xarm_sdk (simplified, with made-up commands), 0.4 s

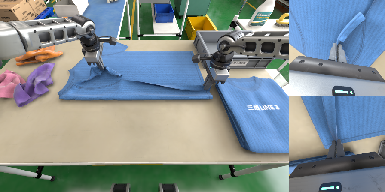R 507 -276 41, 0 0 -100, 100 0 0, 4. L 613 207 63, 19 0 -98, -98 0 -19, 4. Base. Head 0 53. Camera 114 0 484, 60 0 -80, 0 -100 0
right.set_servo_cartesian([507.4, -275.6, 40.8, -179.9, 0.1, 90.0])
right.set_gripper_position(31)
left.set_servo_cartesian([613.4, 207.1, 63.0, -169.2, -0.1, -90.2])
left.set_gripper_position(32)
base.move(0.0, 0.0, 0.0)
head.move(0.0, 52.8)

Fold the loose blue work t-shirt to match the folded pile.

right.set_servo_cartesian([509.5, -275.0, 29.5, -179.9, 0.2, 90.0])
right.set_gripper_position(0)
left.set_servo_cartesian([622.3, 207.1, 32.7, -168.0, 0.0, -90.3])
left.set_gripper_position(48)
base.move(-0.2, 0.0, 0.0)
